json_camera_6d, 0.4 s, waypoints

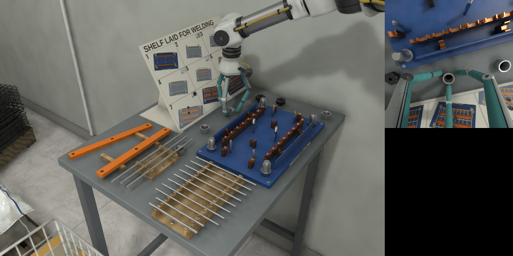R 131 -63 1231, 3 84 55, -99 8 -7, 41, tips 0 -27 199, 23 13 199, -23 13 199. Base. Camera 640, -3 -84 -55
{"arm": {"position": [0.131, -0.063, 1.231], "rotation": [0.105, 0.540, -0.835, -0.994, 0.085, -0.070], "gripper": 0.041, "thumb": [0.000, -0.027, 0.199], "index": [0.023, 0.013, 0.199], "middle": [-0.023, 0.013, 0.199]}, "base": [0.000, 0.000, 0.000]}

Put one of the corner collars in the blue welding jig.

{"arm": {"position": [0.131, -0.063, 1.231], "rotation": [0.104, 0.541, -0.835, -0.994, 0.085, -0.069], "gripper": 0.032, "thumb": [0.000, -0.022, 0.201], "index": [0.018, 0.010, 0.201], "middle": [-0.018, 0.010, 0.201]}, "base": [0.000, 0.000, 0.000]}
